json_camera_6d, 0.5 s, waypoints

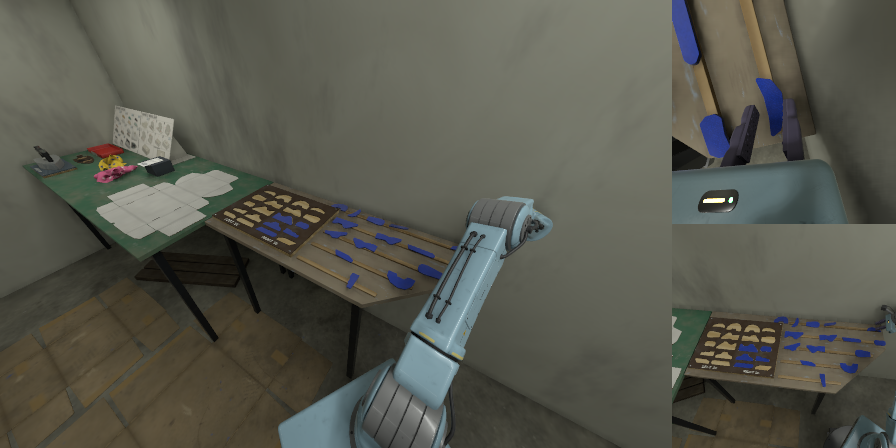R 500 67 842, -49 34 81, 60 -54 59, 29. Head -26 38. Camera 620, 0 -79 -62
{"arm": {"position": [0.500, 0.067, 0.842], "rotation": [-0.637, -0.768, -0.063, 0.597, -0.544, 0.590], "gripper": 0.029}, "head": [-0.455, 0.663]}

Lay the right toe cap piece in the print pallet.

{"arm": {"position": [0.498, 0.087, 0.855], "rotation": [-0.636, -0.769, -0.062, 0.599, -0.543, 0.589], "gripper": 0.029}, "head": [-0.455, 0.663]}
